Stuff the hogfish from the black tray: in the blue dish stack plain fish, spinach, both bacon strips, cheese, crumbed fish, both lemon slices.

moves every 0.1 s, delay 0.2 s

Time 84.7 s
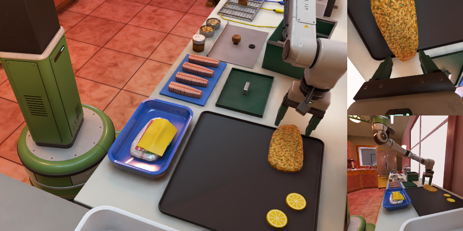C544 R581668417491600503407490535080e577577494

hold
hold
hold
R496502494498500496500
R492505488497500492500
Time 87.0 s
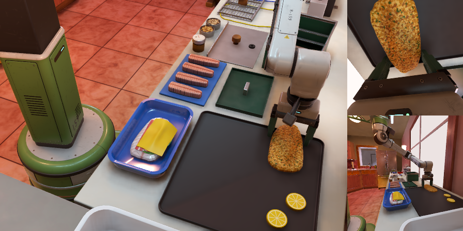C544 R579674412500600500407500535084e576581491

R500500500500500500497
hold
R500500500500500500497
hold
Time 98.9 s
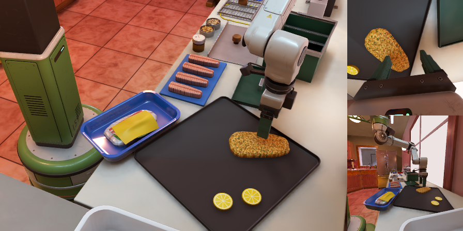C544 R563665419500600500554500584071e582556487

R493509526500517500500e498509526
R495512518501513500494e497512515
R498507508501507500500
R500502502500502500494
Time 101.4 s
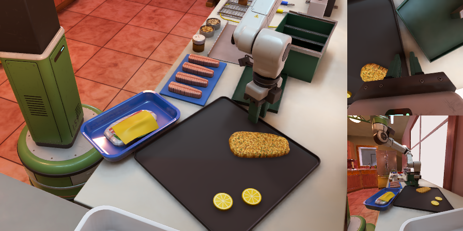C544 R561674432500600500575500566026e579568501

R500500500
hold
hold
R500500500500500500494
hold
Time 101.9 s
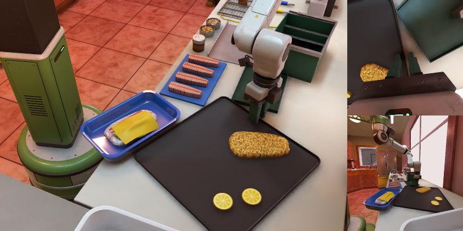C544 R561674432500600500575500566020e579568501

R499499500500500500495
hold
R500500500500500500497
hold
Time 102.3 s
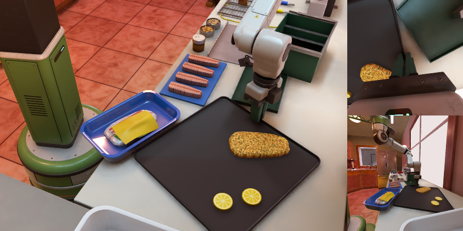C544 R561674432500600500575500566008e579568501

R500500500500499500497
hold
R499500499500498500500
R499500497500495500504
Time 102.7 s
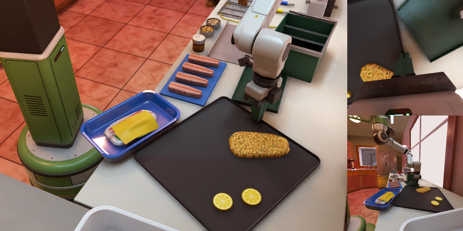C544 R561674432500600500575500567002e579568502

R498500496500492500500
R498500496500490500500
R498500496500489500500
R498500495500488500500
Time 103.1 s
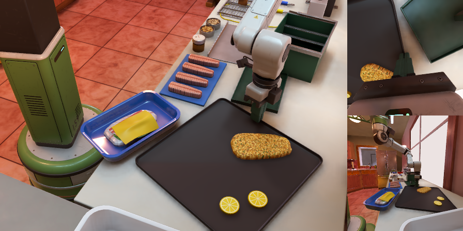C544 R560674430500600500567500574002e579570501

R498500494500488500500
R498500494500488500500
R498500494500489500500
R498500495500491500500
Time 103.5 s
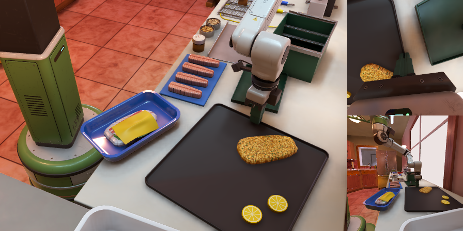C544 R560674428500600500554500584002e578574501

R499500496500492500500
R500500497500494500500
R500500498500496500524
hold
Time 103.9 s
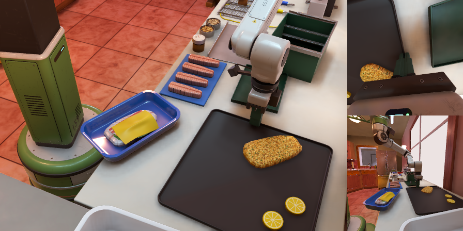C544 R559674426500600500542500591002e577576500

hold
hold
hold
hold
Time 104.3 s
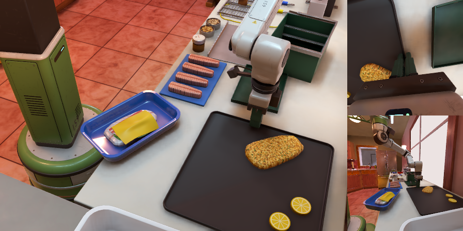C544 R559674426500600500540500592018e577576500

R500498500
R500492500
R499485500
R495476501e503489506
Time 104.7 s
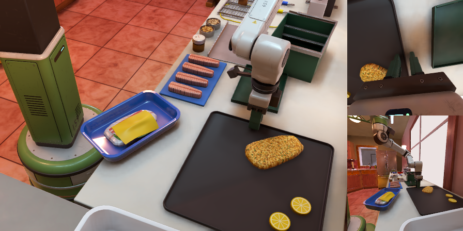C544 R559673426500600500540500592026e577575500

R492471502
R493480502
hold
hold
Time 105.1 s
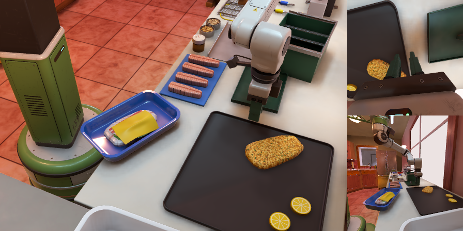C544 R557663426500600500540500591026e579570502

hold
R489499496500492500500
R476498493500484500500
R464497489500482500500
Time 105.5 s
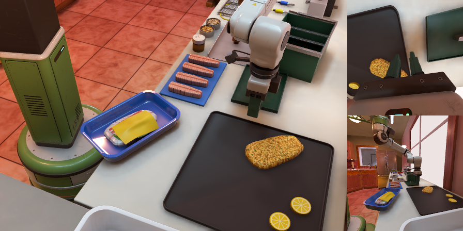C544 R555662426500600500536500593026e578572502

R457496487500482500500
R454496486500481500500
R454497486500481500500e488532478
R453497486500481500500e485533476
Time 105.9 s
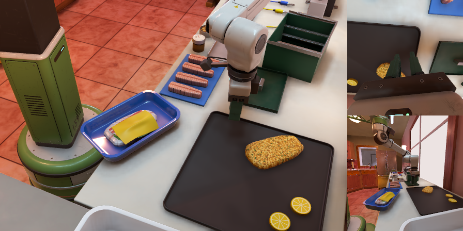C544 R537661421500600500509500600026e576582495

R453496486500481500500e483531473
R454496486500481500500e481530471
R453497487500481500500e478531470
R453496486499481500500e475530470
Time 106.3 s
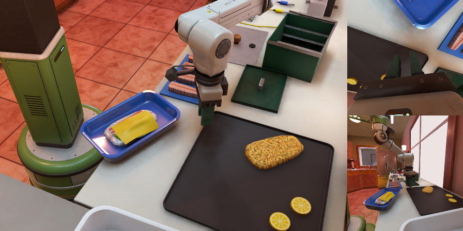C544 R517659415500600501480499598026e568596483

R454497486500481500500e478520465
R454498486500481500500e481510459
R455500488500482500500e484504458
R464506493500481500500e483508472
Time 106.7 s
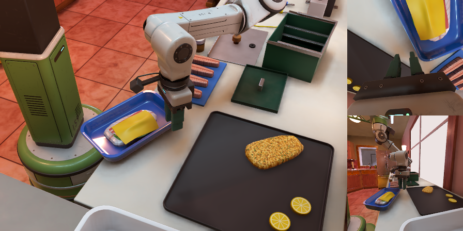C544 R497658409500600501453500588026e559605467

R476512497500482500500e486508485
R488510499499489500500e495500492
R496505500e503494494
R500501500
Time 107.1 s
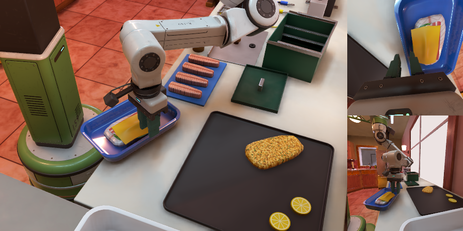C544 R485662407501600500434500575026e553607458

hold
R500500500
hold
R500501500
R501506499
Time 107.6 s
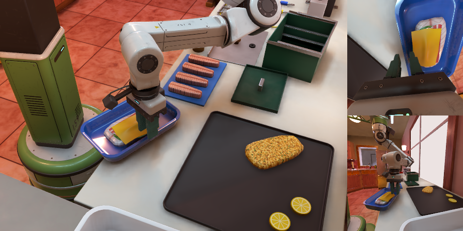C544 R485662407500600500434500575026e554605458

R501511499
R500514500
R500513500
R500507500
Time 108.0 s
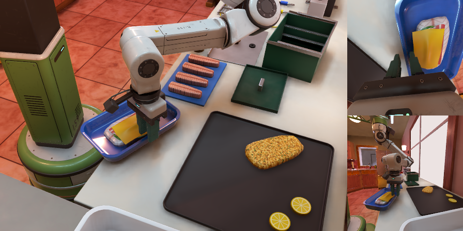C544 R486667407500600500434500575026e554606458

hold
R500500500
R500500500500500500495
hold
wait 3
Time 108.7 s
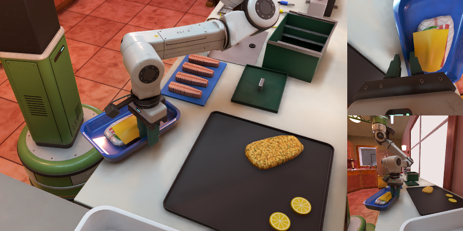C544 R486669407500600500434500575026e553607459

R500499500500500500495
hold
R500500500500500500495
hold
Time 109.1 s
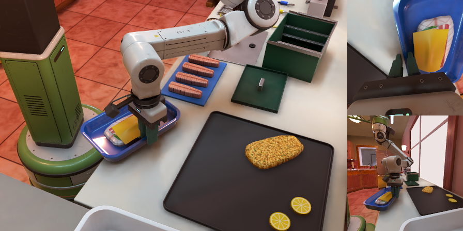C544 R486668407500600500434500575016e554607459

R500500500500500500497
hold
R500500500500500500497
hold
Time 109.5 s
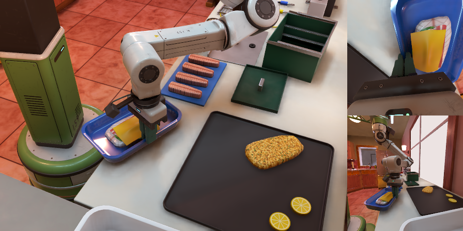C544 R486669407500600500434500575007e554607459

hold
R500500500500500500500
R501500499500499500500
R503500498500498500500
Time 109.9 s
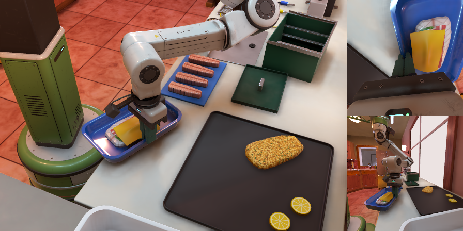C544 R486669407500600500434500575006e554607459

R506500497499496500505
R509500497499494499500
R512500496499491499500
R514500495499490499500
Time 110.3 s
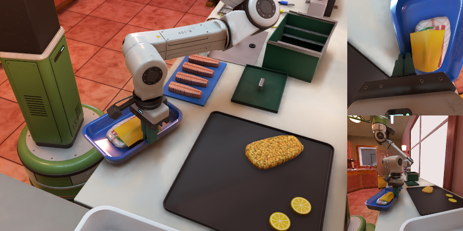C544 R488668406499600501431498572006e554607460

R516500496499489499500
R518500496499488499500
R518500497499488499500
R517500497499489498500
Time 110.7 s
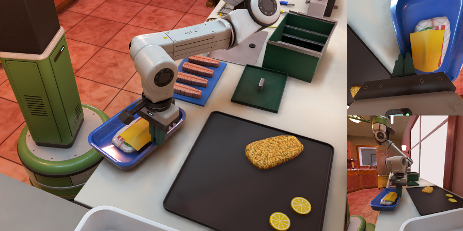C544 R494668404499600501420498560006e556607464

R517500498499489498500
R516500499499489499500
R513500500499491499500
R511500500499493499500e499503509
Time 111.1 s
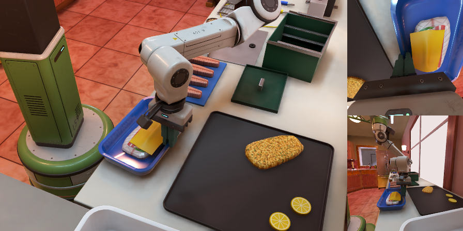C544 R501668403499600501411499545006e557607469

R508500500499495499500
R505500500499497499520
R502500500
hold
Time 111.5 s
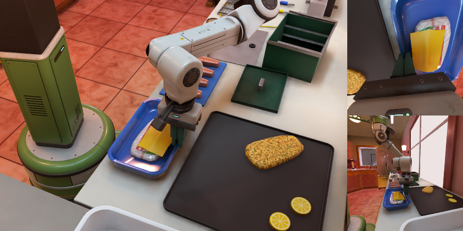C544 R505668403499600501407499537006e557608472

hold
hold
hold
hold
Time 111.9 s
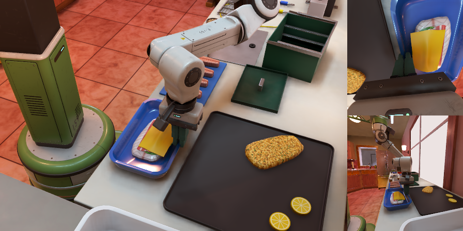C544 R506669403499600500407499536015e557608472

hold
R500498500
R500492500
R502485501
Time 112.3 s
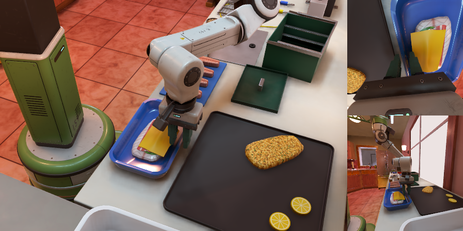C544 R506669403500600500407500536026e557608472

R510476504
R518471506
R514480504
R505493502
